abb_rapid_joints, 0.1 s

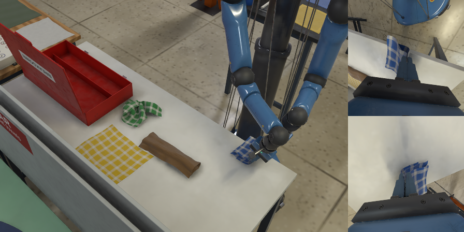R joints -37 28 64 -9 -110 -121, 461 29 52, -16 -30 -94, -38 -86 34, 7. L joints -11 -7 112 22 -102 -6, 370 75 65, -4 -36 -93, 38 86 -35, 3. Torso joints 768. Base. Camera 1490 -24 1305, -66 -20 -72, -31 95 3
T_ROB_R: MoveAbsJ [-36.8,28.1,63.6,-9.0,-109.9,-120.8], vmax, fine, tool0;
T_ROB_R: g_MoveTo 6.8;
T_ROB_L: MoveAbsJ [-11.5,-7.5,112.3,21.6,-102.2,-6.0], vmax, fine, tool0;
T_ROB_L: g_MoveTo 3.5;
Set_torso [767.8];
Set_base [0.0,0.0,0.0];

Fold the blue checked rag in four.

T_ROB_R: MoveAbsJ [-37.5,31.0,57.1,-8.9,-107.1,-119.7], vmax, fine, tool0;
T_ROB_R: g_MoveTo 6.4;
T_ROB_L: MoveAbsJ [-9.2,-7.0,110.2,22.2,-102.0,-8.3], vmax, fine, tool0;
T_ROB_L: g_MoveTo 0.2;
